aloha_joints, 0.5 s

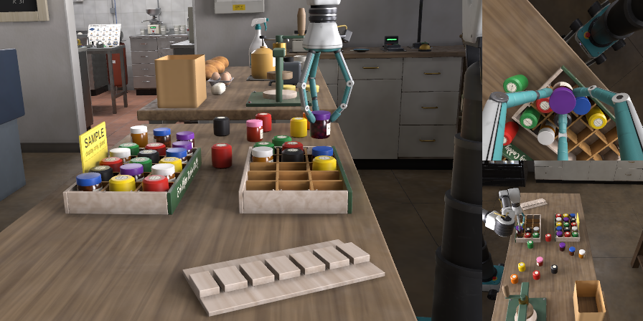R joints 78 27 -98 135 73 -89 -2, 355 13 120, 1 0 -100, -35 94 -1, 39, tips 0 -26 198, 22 13 199, -22 13 199. Torso joints 461. Base. Camera 332 1199 351, 16 -95 -27, -99 -16 -3
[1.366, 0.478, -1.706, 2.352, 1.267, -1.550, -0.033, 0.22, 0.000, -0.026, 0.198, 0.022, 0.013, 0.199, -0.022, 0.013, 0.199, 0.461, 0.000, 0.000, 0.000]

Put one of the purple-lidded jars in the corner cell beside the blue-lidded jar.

[1.323, 0.478, -1.744, 2.319, 1.210, -1.520, -0.055, 0.14, 0.000, -0.014, 0.196, 0.004, 0.004, 0.194, -0.002, 0.003, 0.193, 0.461, 0.000, 0.000, 0.000]
